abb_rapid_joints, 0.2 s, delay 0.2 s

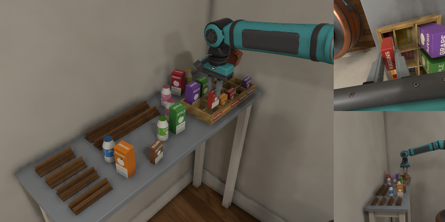R joints -11 -3 105 0 78 83, 613 103 122, 0 -1 -100, 95 30 0, 21. Camera -95 701 685, 71 -40 -58, -49 -87 0
MoveAbsJ [-10.7,-3.1,104.9,-0.4,78.1,83.2], vmax, fine, tool0;
g_MoveTo 21.2;

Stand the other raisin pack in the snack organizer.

MoveAbsJ [-10.8,-2.6,107.5,-0.4,75.1,83.4], vmax, fine, tool0;
g_MoveTo 18.6;
